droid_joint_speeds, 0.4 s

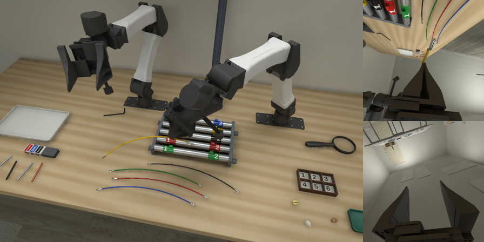R joints -17 -35 125 -7 62 6, 411 -321 360, 98 19 9, -19 98 6, 75. L joints 41 26 66 47 58 -33, 396 -86 195, 7 -77 -64, 100 8 2, 1. Camera 883 51 775, -68 -15 -71, -20 98 -1

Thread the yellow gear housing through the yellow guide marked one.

[0.00, 0.00, 0.00, 0.00, 0.00, 0.00, 0.00, 0.51, -0.32, 0.46, -0.27, 0.35, 0.38, 1.00]
